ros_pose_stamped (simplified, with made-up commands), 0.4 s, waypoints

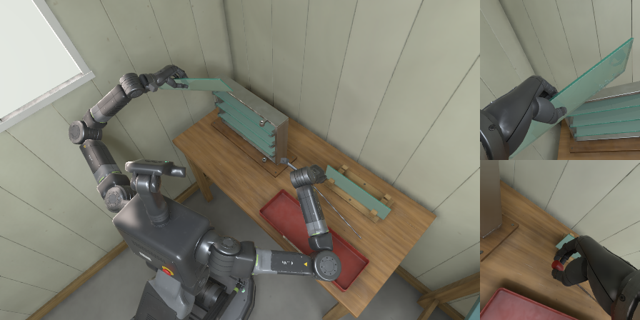R 535 -332 124, 3 8 -100, 95 -31 0, 16, tips 15 32 124, 24 62 125, 6 62 126, -10 41 57, -22 41 52. L 556 239 454, 44 -39 -81, -88 1 -48, 0, tips 14 -37 124, 19 -53 125, 2 -50 124, -12 -48 118, -27 -48 109. Base. Camera -104 -483 1260, 44 35 -83, 49 -87 -10
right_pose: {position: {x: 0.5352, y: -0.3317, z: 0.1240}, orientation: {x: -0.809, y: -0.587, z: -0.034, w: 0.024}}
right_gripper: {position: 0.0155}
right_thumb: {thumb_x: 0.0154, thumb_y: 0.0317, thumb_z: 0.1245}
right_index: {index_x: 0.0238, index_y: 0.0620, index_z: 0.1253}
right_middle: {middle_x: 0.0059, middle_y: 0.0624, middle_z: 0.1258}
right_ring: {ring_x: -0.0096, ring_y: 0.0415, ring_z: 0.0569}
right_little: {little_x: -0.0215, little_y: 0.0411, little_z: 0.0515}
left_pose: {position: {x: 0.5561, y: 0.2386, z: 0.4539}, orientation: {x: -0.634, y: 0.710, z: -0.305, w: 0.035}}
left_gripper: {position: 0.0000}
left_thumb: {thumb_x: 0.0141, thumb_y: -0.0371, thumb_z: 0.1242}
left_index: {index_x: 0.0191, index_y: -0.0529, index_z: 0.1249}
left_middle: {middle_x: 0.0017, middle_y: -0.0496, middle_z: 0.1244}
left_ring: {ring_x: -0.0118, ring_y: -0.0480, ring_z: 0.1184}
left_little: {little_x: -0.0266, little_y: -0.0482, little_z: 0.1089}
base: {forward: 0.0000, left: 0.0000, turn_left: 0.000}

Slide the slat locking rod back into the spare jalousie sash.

right_pose: {position: {x: 0.5384, y: -0.3231, z: 0.2108}, orientation: {x: -0.796, y: -0.574, z: -0.157, w: 0.114}}
right_gripper: {position: 0.0011}
right_thumb: {thumb_x: 0.0173, thumb_y: 0.0519, thumb_z: 0.1180}
right_index: {index_x: 0.0226, index_y: 0.0533, index_z: 0.1227}
right_middle: {middle_x: 0.0062, middle_y: 0.0526, middle_z: 0.1221}
right_ring: {ring_x: -0.0106, ring_y: 0.0423, ring_z: 0.0560}
right_little: {little_x: -0.0215, little_y: 0.0419, little_z: 0.0506}
left_pose: {position: {x: 0.5556, y: 0.2387, z: 0.4558}, orientation: {x: -0.634, y: 0.710, z: -0.305, w: 0.035}}
left_thumb: {thumb_x: 0.0150, thumb_y: -0.0666, thumb_z: 0.1101}
left_index: {index_x: 0.0196, index_y: -0.0362, index_z: 0.1170}
left_middle: {middle_x: 0.0051, middle_y: -0.0404, middle_z: 0.1194}
left_ring: {ring_x: -0.0120, ring_y: -0.0498, ring_z: 0.1186}
left_little: {little_x: -0.0266, little_y: -0.0481, little_z: 0.1088}
base: {forward: -0.0003, left: -0.0002, turn_left: 0.000}
